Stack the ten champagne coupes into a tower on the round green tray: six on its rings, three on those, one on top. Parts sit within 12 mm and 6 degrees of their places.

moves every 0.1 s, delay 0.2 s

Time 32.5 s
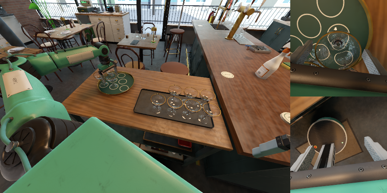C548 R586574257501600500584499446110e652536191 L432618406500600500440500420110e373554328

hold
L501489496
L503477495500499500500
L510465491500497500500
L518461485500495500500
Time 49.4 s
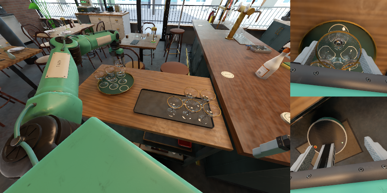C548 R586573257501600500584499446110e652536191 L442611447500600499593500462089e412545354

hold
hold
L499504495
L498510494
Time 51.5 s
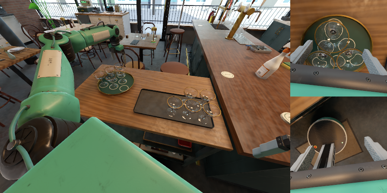C548 R586573257501600500584499446110e652536191 L448599439500600500584500446110e404538350

L541496456500514501500
L541499455500514500500
L541501455499514500500e518498509
L541503456499514500500e521496510
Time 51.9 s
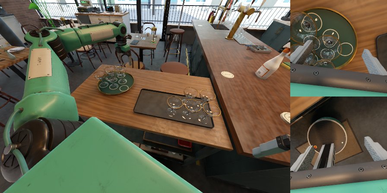C548 R586573257501600500584499446110e652536191 L465596422500600501571501430110e401537347

L541504456499515500500e524496511
L541504456500515500500e526497512
L541503456500514500500e527496512
L541503455499514499500e529497513
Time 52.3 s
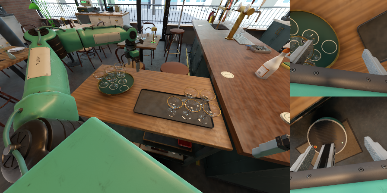C548 R586573257501600500584499446110e652536191 L482597404500600501555501416110e404534348

L541504455499514499500e531497513
L541504456500514500500e535497514
L541504456500514500500e538497514
L541504456499515500500e540497513
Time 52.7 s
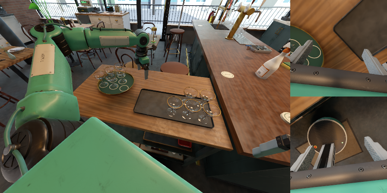C548 R586573257501600500584499446110e652536191 L499598386500600501537500407110e412532351

L540504456499514500500e542498512
L540504457500514500500e545500512
L541505456500514500500e546500511
L540506457500515499500e548501509
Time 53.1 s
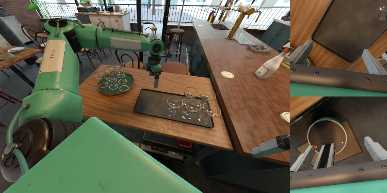C548 R586573257501600500584499446110e652536191 L517600369500600500517500401110e426528355

L539507459500515499500e546503507
L535508463500514500500e544506506
L529509468500514500500e538509505
L524509473500514499500e532508503
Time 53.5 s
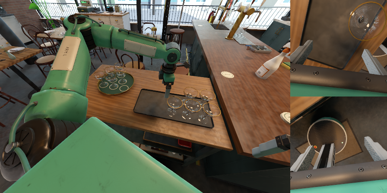C548 R586573258501600500584499446110e652536192 L533602352501600500495500400110e443527357

L517509480500512500500e525511503
L511509486500510500500e518512503
L506507492499507500500
L503505496499504499500
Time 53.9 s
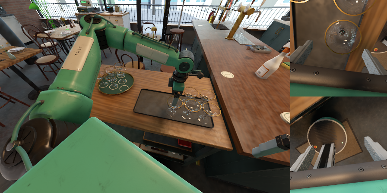C548 R586573258501600500584499446110e651536192 L542606343500600500476500403110e453528357

L501503498500502500500
hold
hold
hold
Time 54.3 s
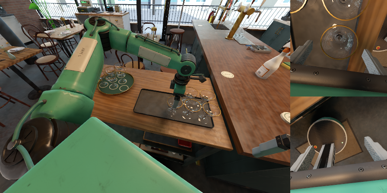C548 R586573258501600500584499446110e652536192 L543608341501600500471500404110e454529358

hold
hold
L500501498
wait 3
L501511498
L502521497
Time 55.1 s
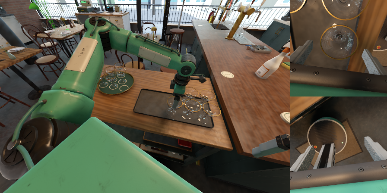C548 R586573258501600500584499446110e651536192 L543608342501600500471500404110e453529358

L502522497
L502517498
L501510498
L500505498
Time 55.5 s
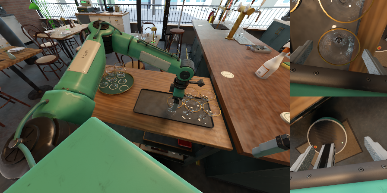C548 R586573258501600500584499446110e651536192 L543615341500600500471500404110e455533359

hold
hold
L501500498500500500474
hold
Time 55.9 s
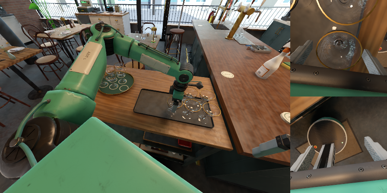C548 R586573258501600500584499446110e651536192 L543617341501600500471500404110e456534359

hold
hold
L500499498
L500490498e501499500
L498479499500501500500e498494499
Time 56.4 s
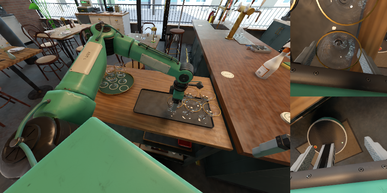C548 R586573258501600500584499446110e651536192 L544617341501600500471500404089e456534359

L490472505500502500500
L479472512501504500500
L467479520500504500500
L458488525500504500500e457506499
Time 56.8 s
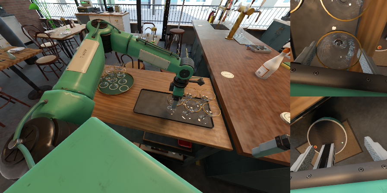C548 R586574258501600500584499446110e651536192 L541609343501600500469500405089e449529358

L455494528500504500500e456510498
L455496528501504500500e458511496
L455498528501504500500e461513495
L455500528500504501500e463514494
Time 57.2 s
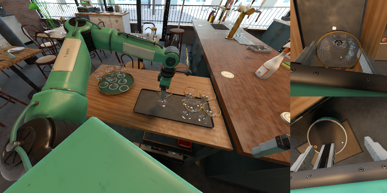C548 R586573258501600500584499446110e652536191 L523604354501600499463500407089e427531356

L455501528500504501500e466515493
L455501528500504501500e470514492
L455501528501505500500e470513490
L455501528501505500500e473513490
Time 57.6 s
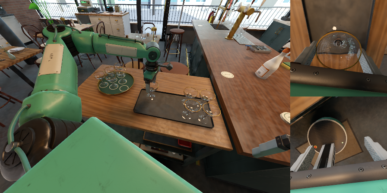C548 R586573257501600500584499446110e652536191 L504604367501600499457500410089e409536351

L455502528500504500500e478513491
L455502528500504501500e482512492
L455503528501504501500e486510493
L456503527501504500500
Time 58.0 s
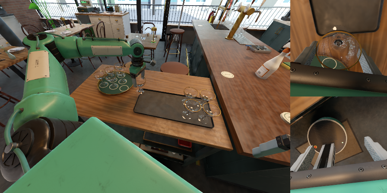C548 R586573257501600500584499446110e652536191 L485605380501600499451500413089e394541344

L458504526500504500500
L461505523500504500500
L468506520501504500500
L474507516501504501500
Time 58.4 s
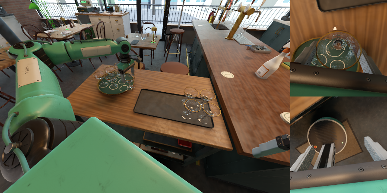C548 R586573257501600500584499446110e652536191 L467607392501600499446500416089e385546338

L481508510500504501500
L488507506500503500500
L494505503
L497504500501501500500
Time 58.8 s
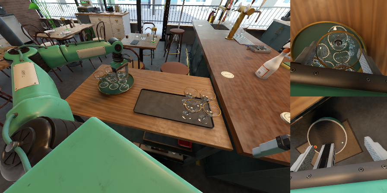C548 R586573257501600500584499446110e652536191 L457610398501600499441500419089e382549336

hold
hold
hold
hold
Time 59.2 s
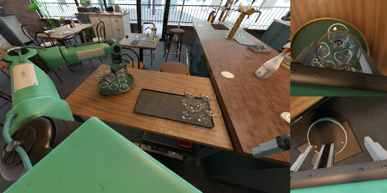C548 R586573257501600500584499446110e652536191 L455612399501600500440501420089e381549336

L500506499e516494513
L500511500
L500512500500500500500
L499511499
L499507499
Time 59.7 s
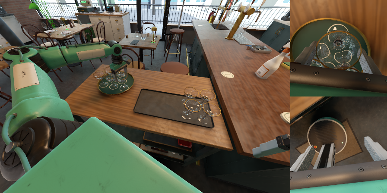C548 R586573257501600500584499446110e652536191 L455614400501600500440501420089e382549336

L500503498500500500521
hold
hold
hold
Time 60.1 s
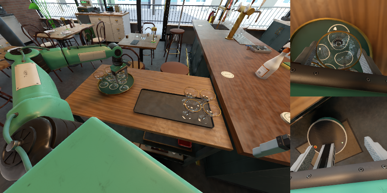C548 R586573258501600500584499446110e652536191 L455617400501600500440500420101e382549336

hold
hold
hold
L501489497500499500500
L505476496500497500500
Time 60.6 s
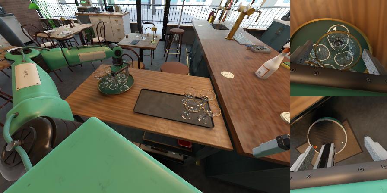C548 R586573257501600500584499446110e652536191 L455617400501600500440500420110e382549336

L515466493500493500500
L526463490500490501500
L538467486500488501500e535478524
L547474483500487500500
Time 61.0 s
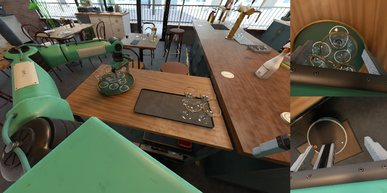C548 R586573257501600500584499446110e652536191 L461605398501600500447500415110e385546338

L552483481499487500500
L555490480499488500500
L556496481500488500500e551485526
L556499481500487500500e553485524
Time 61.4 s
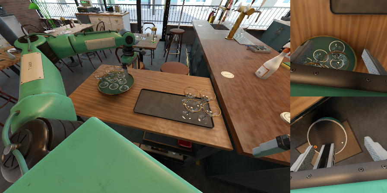C548 R586573258501600500584499446110e652536191 L482597391500600500464500407110e397539346

L555501480500487500500e555488522
L556502480500487499500e556492520
L555504480500487499500e558495518
L555504480500487500500e560497516
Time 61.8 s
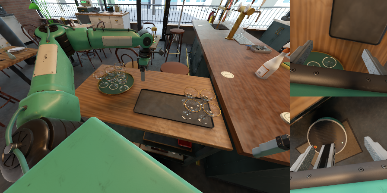C548 R586573257501600500584499446110e652536191 L506597384500600500482500402110e415532353

L556504481500488500500e561499513
L556504480500488499500e561500510
L555505480500487499500e562502507
L555505481500487500500e563505504
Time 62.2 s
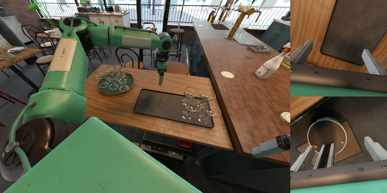C548 R586573257501600500584499446110e652536191 L529599377500600500501500400110e437528357

L555506481499487500500e564510502
L555507481500488500500e562510498
L552507482500488499500e560510495
L547508482500487499500
